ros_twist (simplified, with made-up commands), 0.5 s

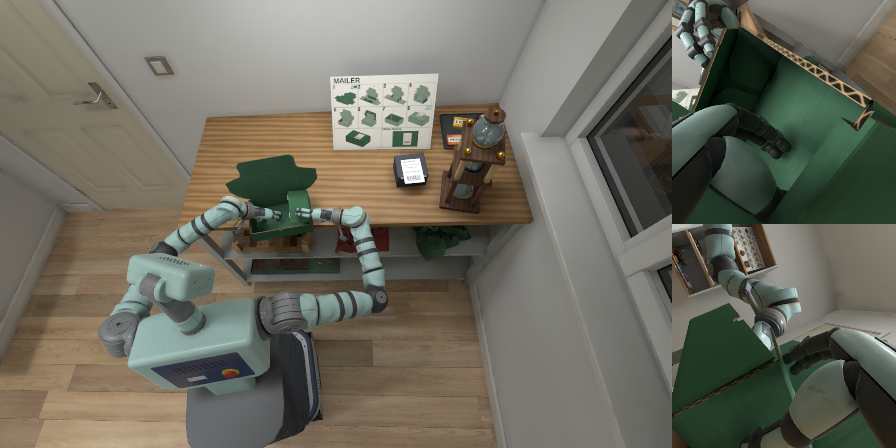R 476 -326 916, 49 63 -60, 1 69 72, 74, tips 12 -3 104, 18 84 105, 3 82 105. L 516 -178 865, 24 -5 -97, 4 100 -4, 41, tips 10 -16 103, 16 -68 105, 3 -70 105. Base. Camera -166 -419 2001, 47 -1 -88, -16 -98 -8

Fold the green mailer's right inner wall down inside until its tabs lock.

right_twist: {linear: {x: 0.028, y: 0.015, z: -0.038}, angular: {x: -0.51, y: 0.23, z: 0.18}}
right_gripper: {position: 0.059}
right_thumb: {thumb_x: 0.000, thumb_y: 0.019, thumb_z: 0.002}
right_index: {index_x: -0.001, index_y: -0.015, index_z: 0.002}
right_middle: {middle_x: 0.000, middle_y: -0.005, middle_z: 0.000}
left_twist: {linear: {x: 0.000, y: 0.000, z: 0.000}, angular: {x: 0.00, y: 0.00, z: 0.00}}
left_gripper: {position: 0.048}
left_thumb: {thumb_x: 0.000, thumb_y: 0.000, thumb_z: 0.000}
left_index: {index_x: 0.000, index_y: 0.000, index_z: 0.000}
left_middle: {middle_x: 0.000, middle_y: 0.000, middle_z: 0.000}
cmd_vel: {linear: {x: 0.000, y: 0.000}, angular: {z: 0.000}}
